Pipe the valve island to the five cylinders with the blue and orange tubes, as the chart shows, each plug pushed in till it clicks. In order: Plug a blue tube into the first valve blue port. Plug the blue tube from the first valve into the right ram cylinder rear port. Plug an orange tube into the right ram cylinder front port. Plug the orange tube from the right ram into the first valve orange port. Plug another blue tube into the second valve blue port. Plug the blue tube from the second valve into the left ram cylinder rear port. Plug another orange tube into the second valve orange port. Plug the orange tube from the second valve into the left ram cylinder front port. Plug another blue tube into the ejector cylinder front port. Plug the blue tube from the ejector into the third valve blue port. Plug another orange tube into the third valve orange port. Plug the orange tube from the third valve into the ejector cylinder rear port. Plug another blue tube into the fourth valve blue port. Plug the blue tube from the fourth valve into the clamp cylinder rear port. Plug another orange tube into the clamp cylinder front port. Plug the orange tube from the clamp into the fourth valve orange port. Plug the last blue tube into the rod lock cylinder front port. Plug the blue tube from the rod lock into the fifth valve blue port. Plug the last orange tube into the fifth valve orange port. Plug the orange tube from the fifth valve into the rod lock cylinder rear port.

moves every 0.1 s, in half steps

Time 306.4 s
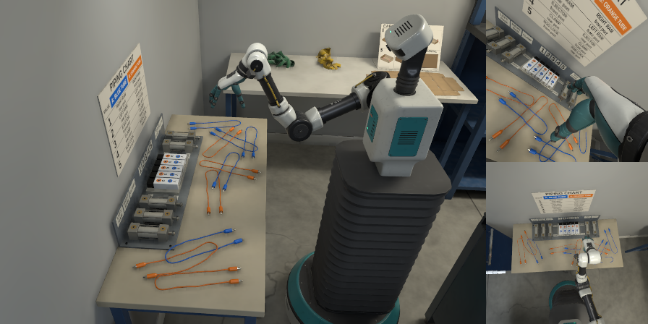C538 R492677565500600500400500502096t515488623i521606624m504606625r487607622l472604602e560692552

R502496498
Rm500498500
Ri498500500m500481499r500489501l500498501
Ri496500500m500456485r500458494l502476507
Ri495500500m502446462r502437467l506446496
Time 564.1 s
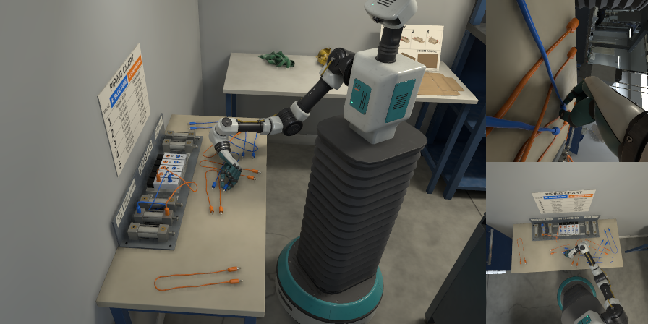C538 R491748527468560427592500460005t515532624i516559626m507544563r490542556l478542551e558713594

hold
hold
Rt500504500i500496500m499500511r500498510l501497509
hold
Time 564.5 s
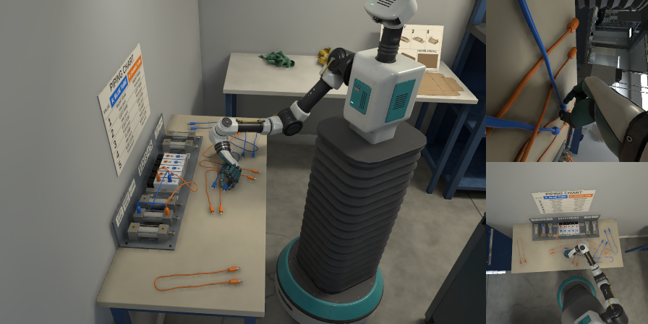C538 R491748527468560427592500460005t515532624i516561626m506543566r490541558l478540553e558713594

Rt500504500i500495500
Rt500504499i500495498
Rt501514495i502485494m500500498r500501498l500501498
Rt503524490i505477489m500500497r500500497
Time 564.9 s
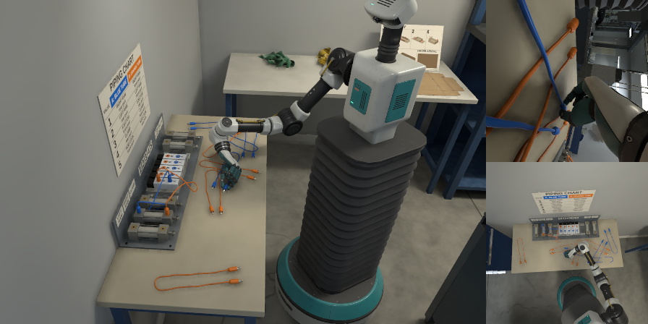C538 R491748527468560427592500460002t515534624i516558625m506544574r490540565l479539559e558713594

Rt503526489i505476489r500500497l501500497
Ri505476489m500500497r500500497l501501498
Rm500500497r500500497l501501498
Rm500500497r500500497l500500498
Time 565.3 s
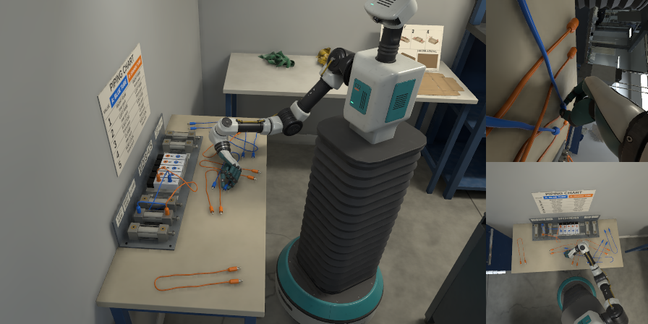C538 R491748527468560427592500460001t515535624i516558625m506544570r490540561l479540555e558713594

Rm500500497r500500497l500500498
R502494500
R502482502m500500497r500501498l500501498
R503464506
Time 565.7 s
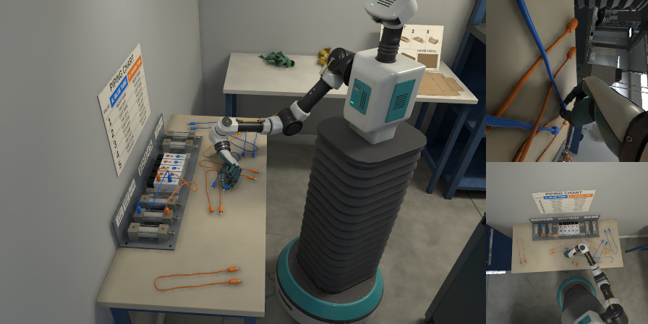C538 R491747527468560427592500460001t515535624i516558625m506544567r490540558l479541553e558713594

R502434516m500500497r499501498l500501498
R501408528
R501392548m500501497r500501499
R503388566
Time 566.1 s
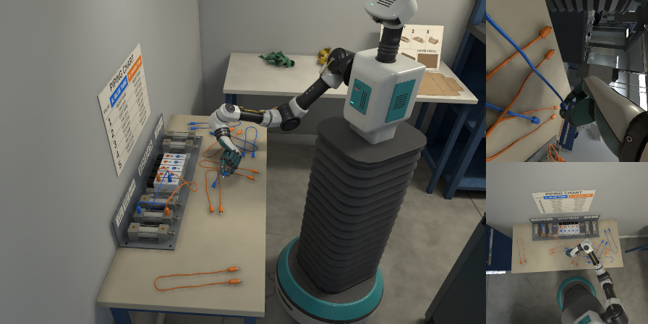C538 R491732533468560427591500460001t515535624i516558625m506545564r490541556l478542551e556711603

R505392578
R505396582496500500500r499502499
R504398586
R504398586494500501500
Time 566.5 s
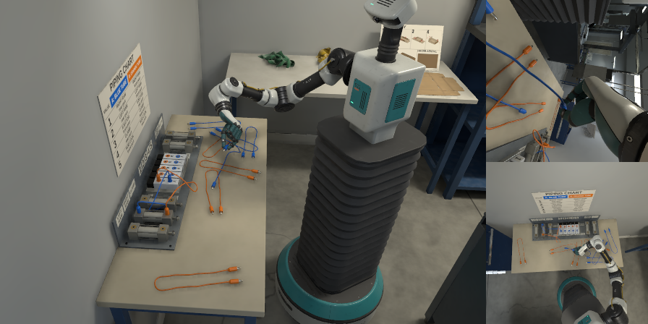C538 R491711549467559427591500459001t515535624i516558625m506546562r490543556l478542551e552699625

R503394582494498503500
R502388574492498503500
R500378556492500503500
R500372538492500503500
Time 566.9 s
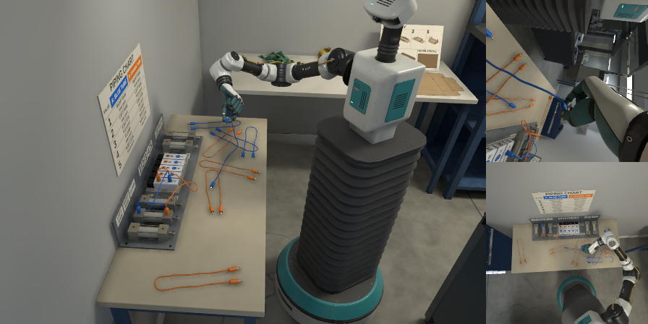C538 R491690564467556424592500460001t515535624i516558625m506546562r490543556l478542551e551679644

R502368520492500503500
R503366510492500503500
R502364502492500503500
R500364500494500503500
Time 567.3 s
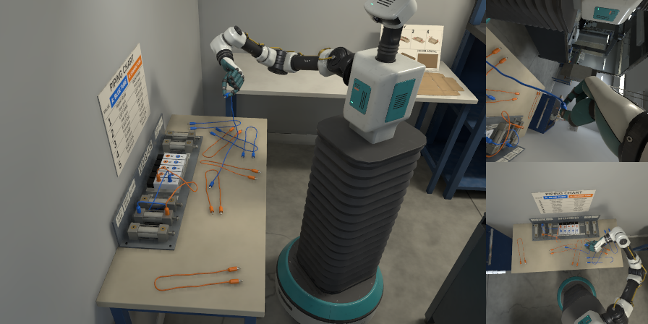C538 R491663568465552422591500460001t515535624i516558625m506546562r490543556l478542551e547667647

R500364498494500503500
R502366496494500503500
R502368496
R502368496496500502500
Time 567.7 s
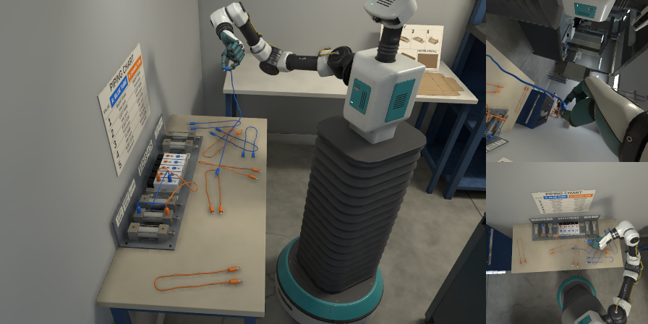C538 R491637568465549420591500460001t515535624i516558625m506546562r490543556l478542551e537663637

R502382496
R504404498498500500500
R504430498498500500500
R504456498
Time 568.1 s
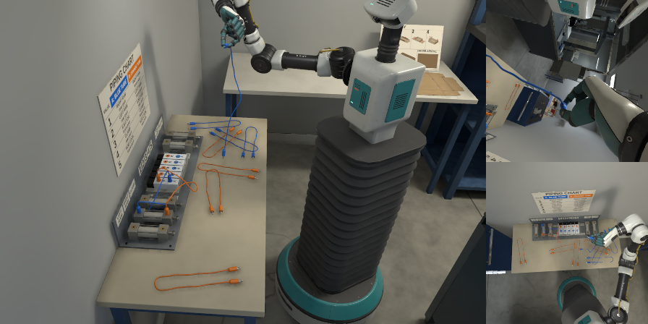C538 R491617567465547419592500460001t515535624i516558625m506546562r490543556l478542551e529655626

R502476500
hold
hold
R504498498
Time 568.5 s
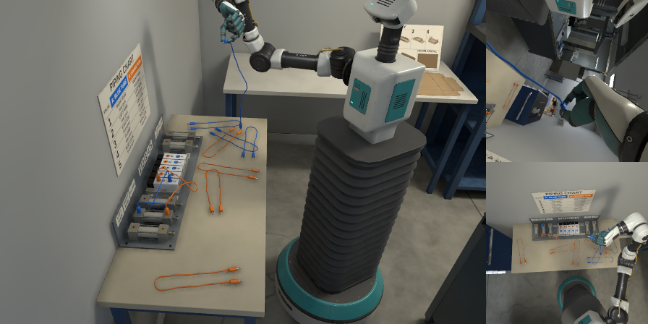C538 R491615567465547419592500460001t515535624i516558625m506546562r490543556l478542551e528653624

hold
hold
hold
Rt502524490
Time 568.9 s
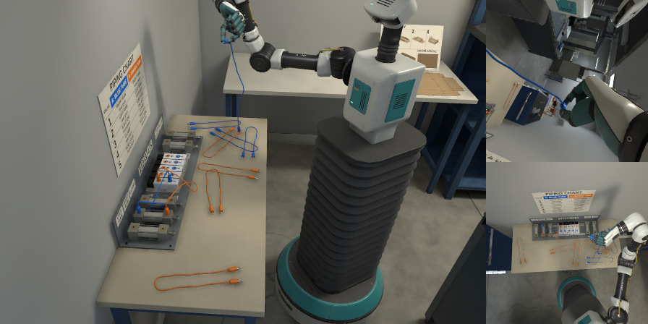C538 R491615567465547419592500460001t515535624i516558625m506546562r490543556l478542551e528653624

hold
hold
hold
hold
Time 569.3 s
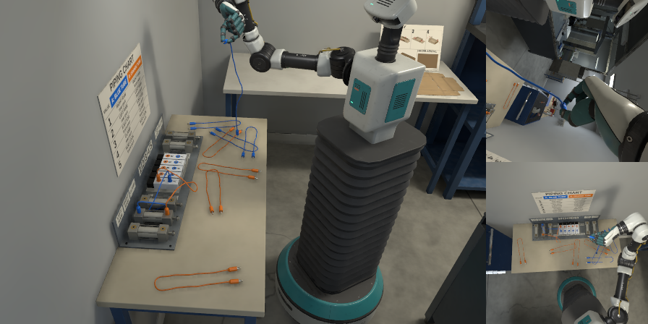C538 R491615567464547419592500460001t515535624i516558625m506546562r490543556l478542551e528653624

hold
hold
hold
hold
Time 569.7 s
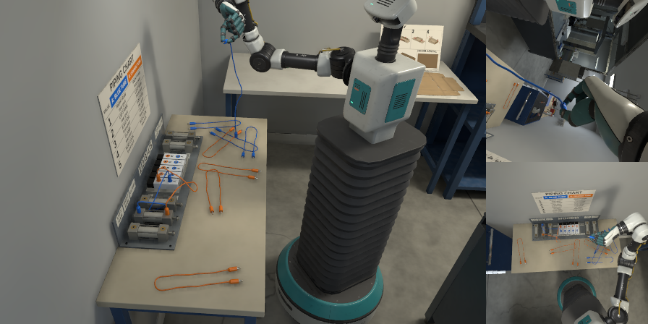C538 R491615567464547419592500460001t515535624i516558625m506546562r490543556l478542551e528653624

hold
hold
hold
hold
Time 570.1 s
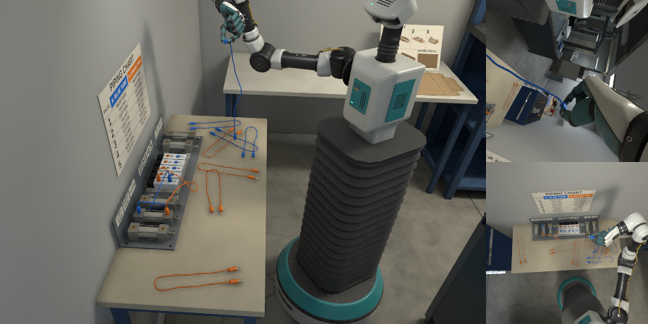C538 R491615567464547419592500460001t515535624i516558625m506546562r490543556l478542551e528653624

hold
hold
hold
hold
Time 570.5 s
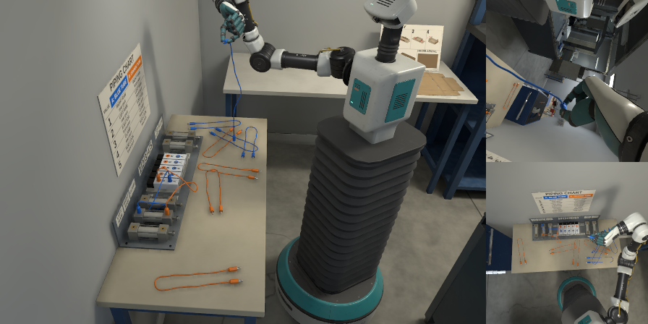C538 R491615567464547419592500460001t515535624i516558625m506546562r490543556l478542551e528653624

hold
hold
hold
hold
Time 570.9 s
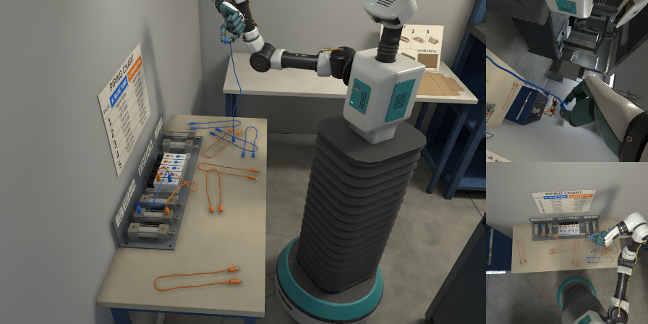C538 R491615567464547419592500460001t515535624i516558625m506546562r490543556l478542551e528653624

hold
Rt501525489i505475488
hold
hold
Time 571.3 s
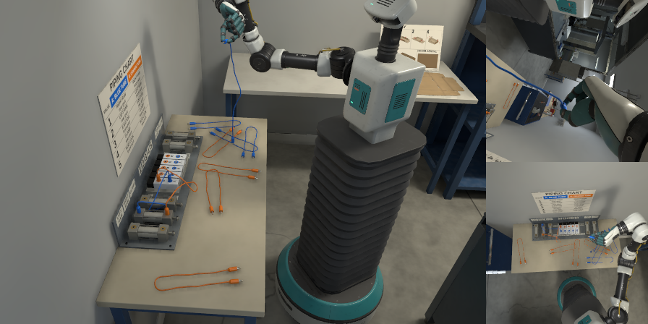C538 R491615567464547419592500460001t514536624i516558625m506546562r490543556l478542551e528653624

hold
hold
hold
hold
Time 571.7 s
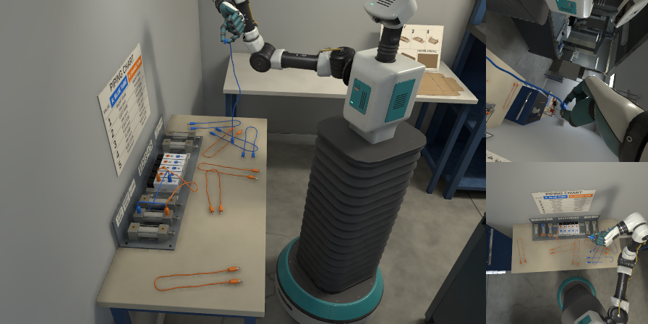C538 R491615567464547419592500460001t514536624i516558625m506546562r490543556l478542551e528653624

hold
hold
hold
hold
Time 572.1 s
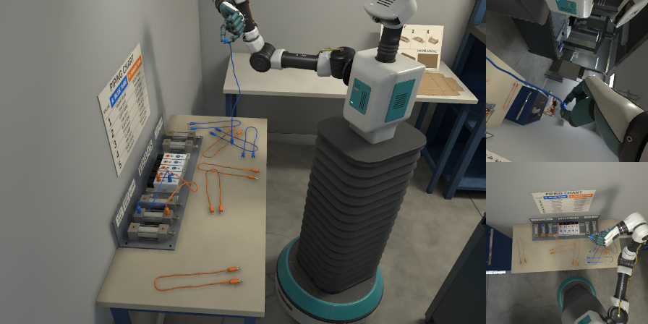C538 R491615567464547419592500460001t514536624i516558625m506546562r490543556l478542551e528653624

hold
hold
hold
hold
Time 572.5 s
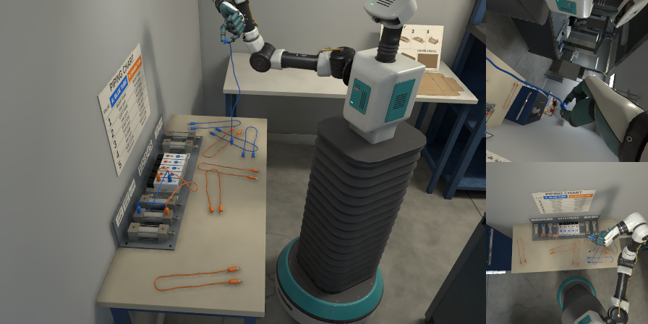C538 R491615567464547419592500460001t514536624i516558625m506546562r490543556l478542551e528653624

hold
hold
hold
hold
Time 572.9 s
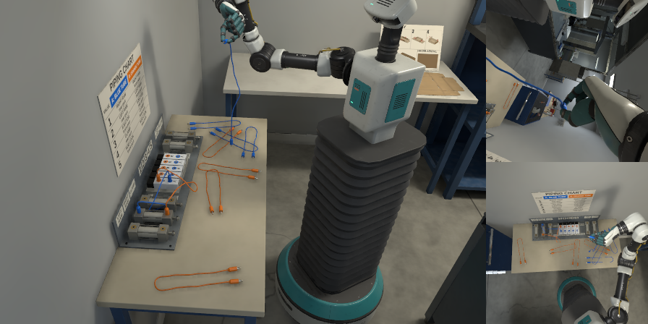C538 R491615567464547419592500460001t514536624i516558625m506546562r490543556l478542551e528653624

hold
hold
hold
hold
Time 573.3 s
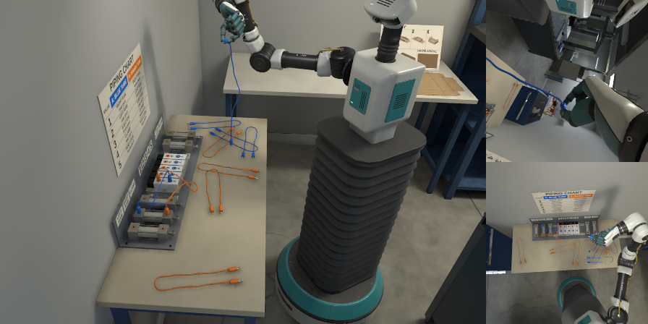C538 R491615567464547419592500460001t514536624i516558625m506546562r490543556l478542551e528653624

Rt503524490
hold
hold
hold
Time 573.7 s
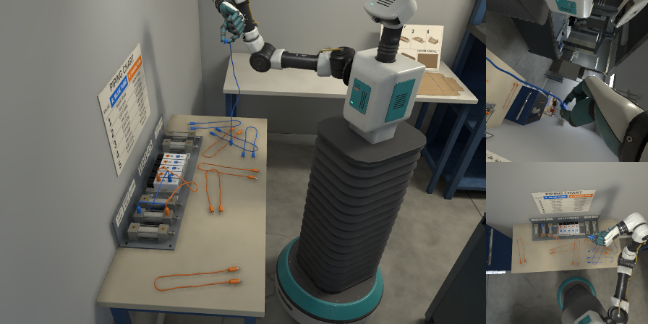C538 R491615567464547419592500460001t515536624i516558625m506546562r490543556l478542551e528653624

hold
hold
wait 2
B501497503
B505488514
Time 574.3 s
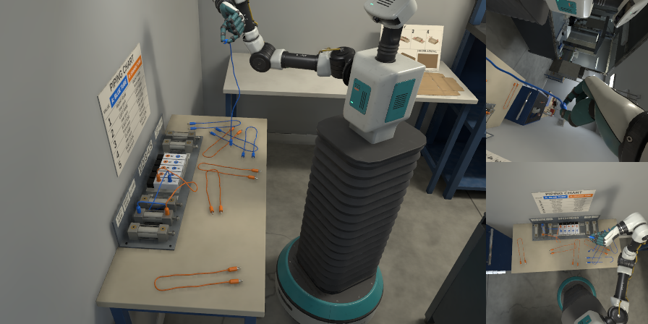C538 R491615567465547419592500460001t515536624i516558625m506546562r490543556l478542551e527653624

B510475529
B515462543
B519454552
B521451556
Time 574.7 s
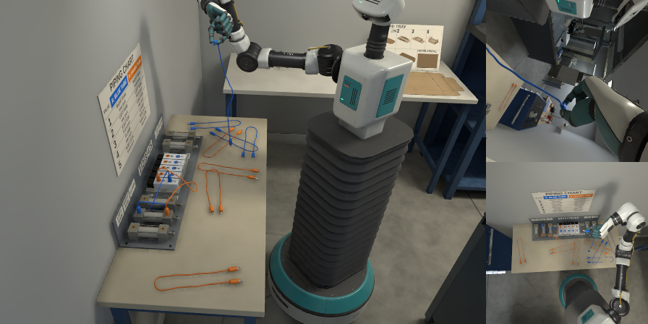C538 R479615562474547416596500471001t515536624i516558625m506546562r490543556l478542551e508653623

B520454553
B516462544
B511474531
B505488514
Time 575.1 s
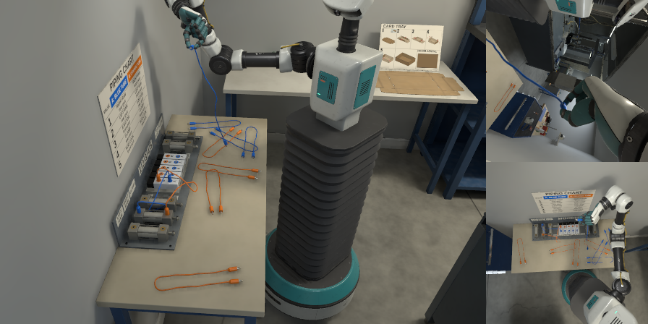C538 R462616553486547413599499484001t515536624i516558625m506546562r490543556l478542551e486653617

hold
hold
hold
hold
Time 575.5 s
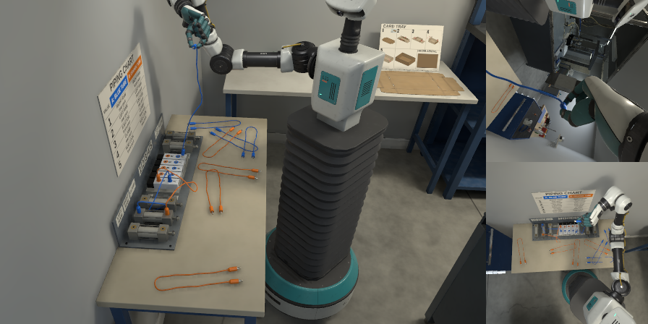C538 R465614552486547413599501484001t515536624i516558625m506546562r490543556l478542551e485653617

hold
hold
hold
hold
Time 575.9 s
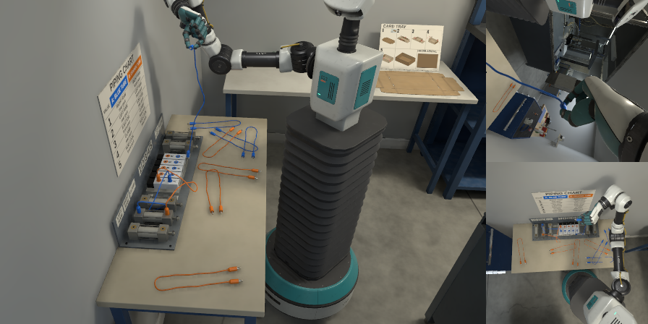C538 R463615553486547413599500484001t515536624i516558625m506546562r490543556l478542551e485653617

hold
hold
hold
hold
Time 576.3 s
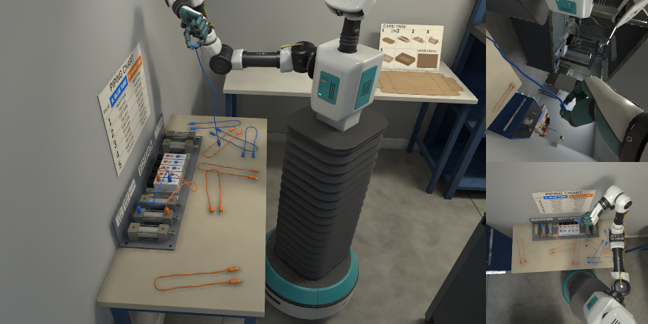C538 R464615553486547413599500484001t515536624i516558625m506546562r490543556l478542551e485653617

hold
hold
hold
hold
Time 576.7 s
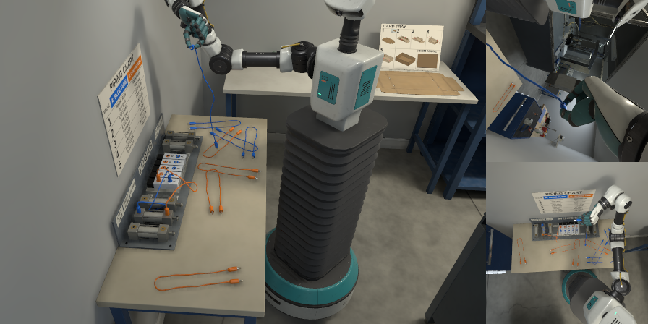C538 R463615553486547413599500484001t515536624i516558625m506546562r490543556l478542551e485653617

hold
hold
hold
hold
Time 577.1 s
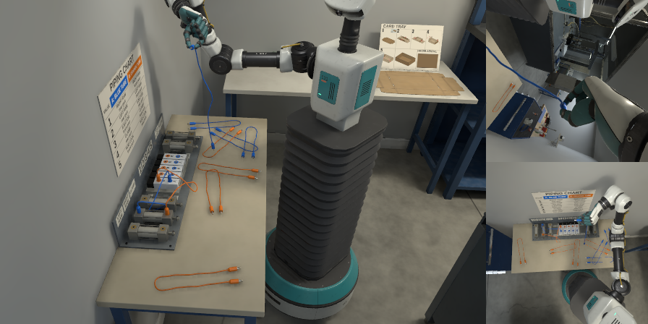C538 R463615553486547413599500484001t515536624i516558625m506546562r490543556l478542551e485653617

R512498497t504525490i505476489
R521498494
R537500488
R550500482
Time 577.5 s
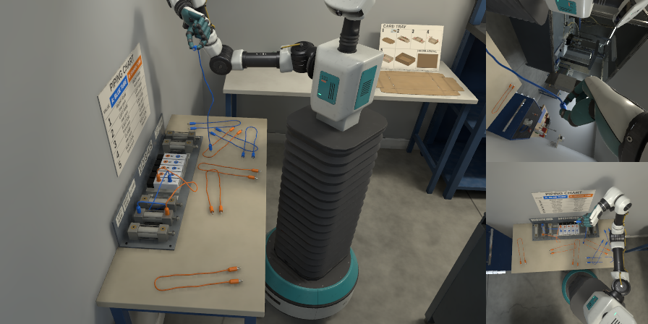C538 R467615551486547413599500484001t515536624i516558625m506546562r490543556l478542551e485654618

R570502474
R585504470
R599506465
R606510462
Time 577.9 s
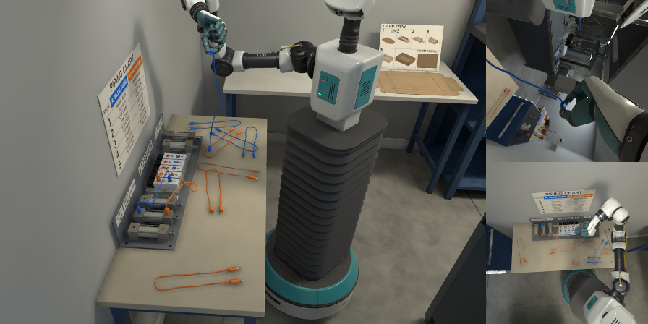C538 R482617546485547413599500484001t516536624i516558625m506546562r490543556l478542551e487658622

R606520458
R592534460
R543560467
R492584479
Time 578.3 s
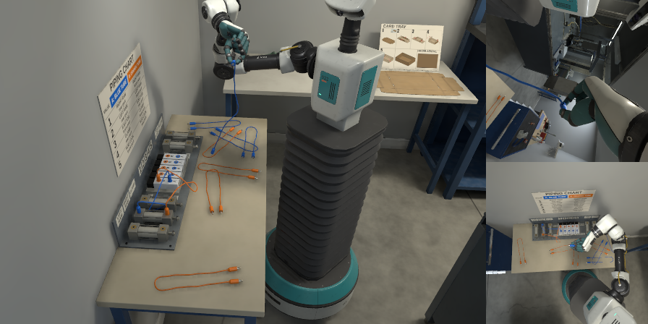C538 R498624538485547413599501484001t516536624i516558625m506546562r490543556l478542551e488663625

R453596489
R441596494
R437594495
R439592493
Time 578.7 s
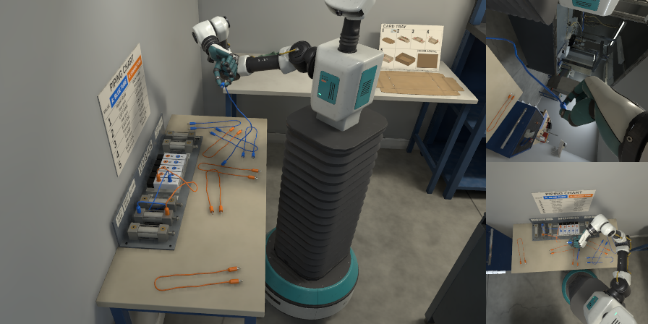C538 R487644537486547413599500484001t516536624i516558625m506546562r490543556l478542551e494670634

R439592493t502525489
R439592493
R437590495
R437586495504504500500
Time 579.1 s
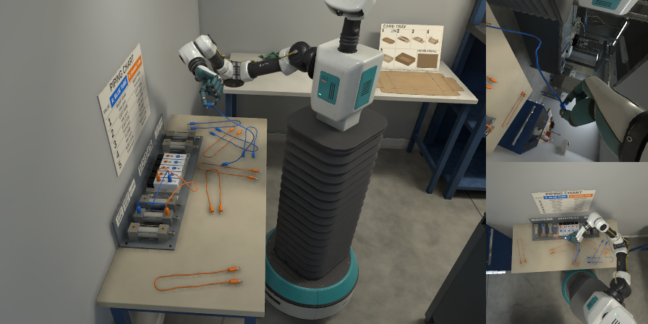C538 R475662536486547413599500484001t515536624i516558625m506546562r490543556l478542551e497678633

R439578493518522496500
R447568490531542493500
R456554489543556487500
R464544488546564483500
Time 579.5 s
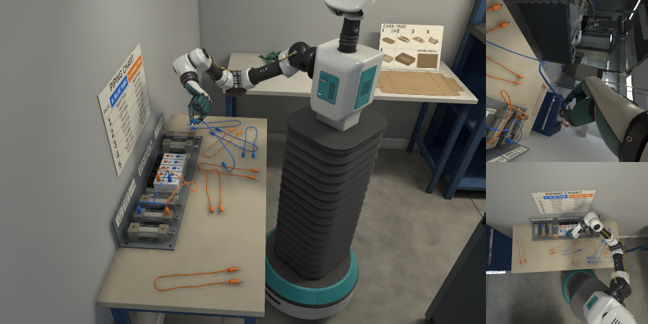C538 R462678535471562427593499462001t515536624i516558625m506546562r490543556l478542551e499686626

R466536488546566477500
R468532487541566473500
R466530488539568468500
R466528488534568464500
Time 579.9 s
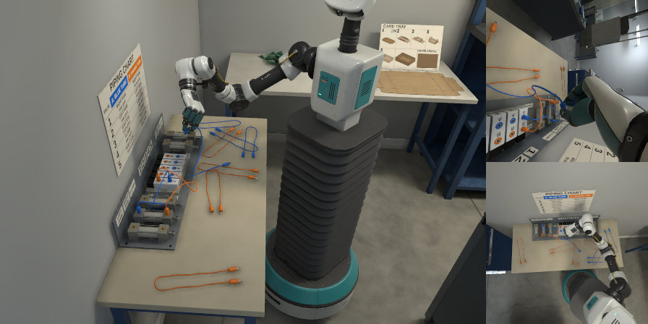C538 R455687534461585465568500426001t515536624i516558625m506546562r490543556l478542551e501694607

R467528490530568460500
R467528492528566459500
R467528492523566455500
R465528492517568452500
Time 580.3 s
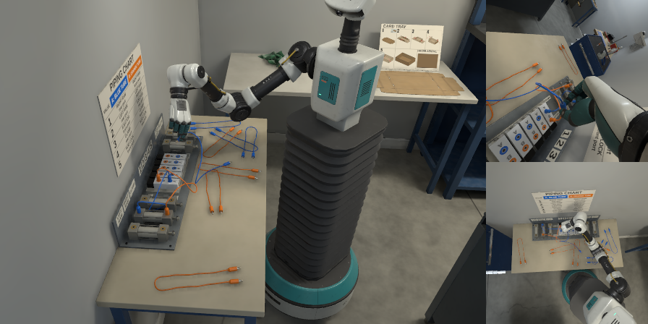C538 R448695533480598496530502405001t515536624i516558625m506546562r490543556l478542551e501694590

R463530496509568453500
R462532498505568451500
R462534500499566452500
R464536500493566453500
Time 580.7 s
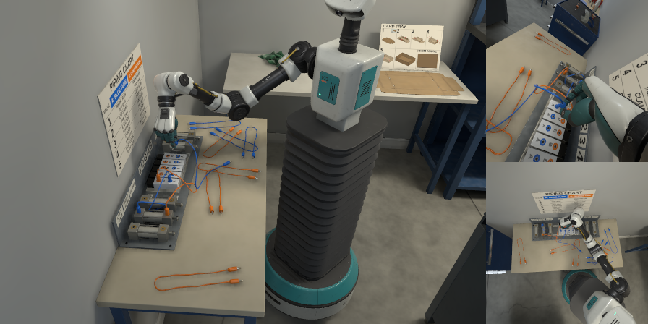C538 R442703533515599502486504401001t515536624i516558625m506546562r490543556l478542551e499690587

R466540502487566453500
R470546503483566454500
R477558507477566456500
R483568508474564463500
